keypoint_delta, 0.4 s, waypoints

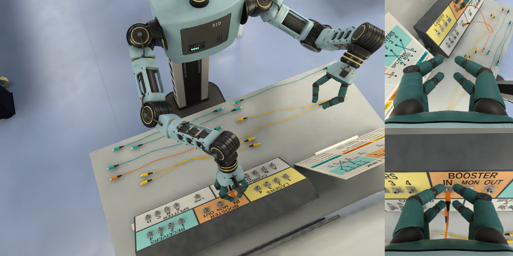R 108 900 148, 18 88 -43, -93 0 -37, 14, tips 19 -15 131, 19 15 131, -19 14 131, -19 -14 131. L 401 777 422, -43 71 -56, -79 0 61, 20, tips 19 18 131, 19 -18 131, -19 -17 131, -19 17 131. Base. Camera 1075, -3 92 39, 100 3 0

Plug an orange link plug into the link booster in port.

R491518525510473461519473464t500500500i500500500m500501500r500499501 L500500500504500497496500503t500500500i500500500m500500499r500500500 B500500500
